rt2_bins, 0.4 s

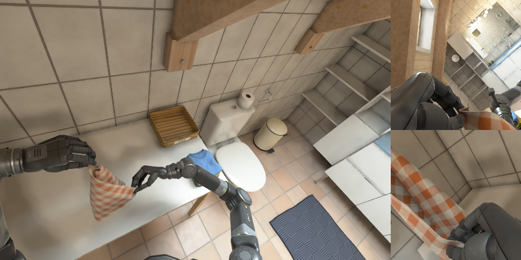R 445 -20 230, -39 87 -32, 90 42 6, 0, tips 15 40 124, 21 54 126, 4 49 125, -13 47 122, -27 49 110. L 481 94 464, -2 -68 -73, 14 72 -68, 0, tips 15 -42 123, 21 -56 125, 4 -54 125, -13 -51 122, -27 -52 109. Base. Camera 167 70 994, 45 -47 -76, -48 -84 23

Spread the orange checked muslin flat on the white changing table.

0 131 98 135 98 105 119 255 128 128 128 128 128 128 128 128 128 128 128 128 128 128 128 128 126 117 138 136 163 254 128 128 128 128 128 128 128 128 128 128 128 128 128 128 128 128 128 128
